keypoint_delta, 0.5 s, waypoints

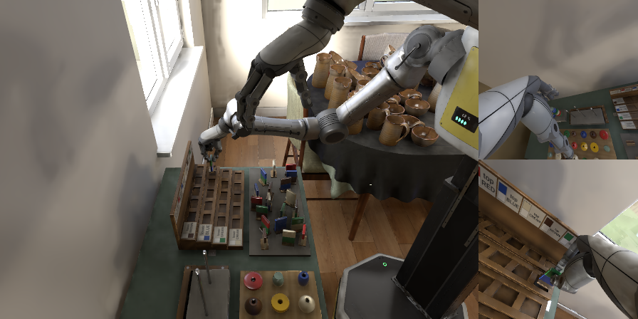R -137 779 952, -3 100 0, -100 -3 5, 0, tips 17 39 134, 18 58 135, 7 48 68, -11 46 60. L 54 289 489, 0 100 0, 91 0 41, 104, tips 9 10 133, 25 -112 135, 6 -113 135, -11 -113 131. Base. Camera 888, -2 64 77, 100 3 0

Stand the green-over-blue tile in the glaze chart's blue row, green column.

R502505498504500501495500501t501514495i502486494m500500500r500499501 L499501500 B500500500
